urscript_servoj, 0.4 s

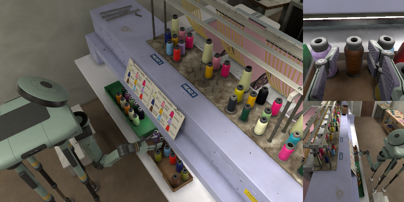R joints 94 2 -40 144 -133 85 -25, 619 -244 107, 94 -7 -33, -7 -100 0, 54. Torso joints 610. Base. Camera 184 -1057 1561, 31 59 -75, 85 -53 -7
servoj([1.6356, 0.0396, -0.6918, 2.5131, -2.3197, 1.4828, -0.4334])
rq_move(141)
set_torso([0.610])
set_base([0.000, 0.000, 0.0000])

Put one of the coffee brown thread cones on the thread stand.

servoj([1.5646, 0.0493, -0.7331, 2.4451, -2.4460, 1.3704, -0.3943])
rq_move(213)
set_base([0.000, 0.000, -0.0002])
